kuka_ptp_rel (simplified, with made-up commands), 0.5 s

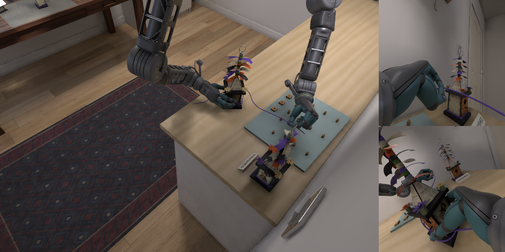R joints 10 40 -111 93 -81 -81 -161, 176 -91 847, 50 76 -40, 85 -52 7, 83, tips 15 -1 126, 21 95 126, 4 98 126, -12 97 121. L joints 50 11 -111 57 -113 -44 -143, 493 -137 933, 6 -89 -45, -71 28 -64, 0, tips 17 -39 106, 20 -48 107, 7 -45 63, -10 -43 56. Torso joints 536. Base. Camera 605 -775 1612, -44 44 -79, 70 72 1

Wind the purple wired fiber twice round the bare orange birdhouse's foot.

R: GRIP(90.3)
R: SET_thumb({thumb_x 0.1, thumb_y -3.2, thumb_z -1.8})
R: SET_index({index_x 0.0, index_y 3.8, index_z -0.6})
R: SET_middle({middle_x 0.0, middle_y 1.3, middle_z 0.5})
R: SET_ring({ring_x -0.1, ring_y 5.1, ring_z 0.9})
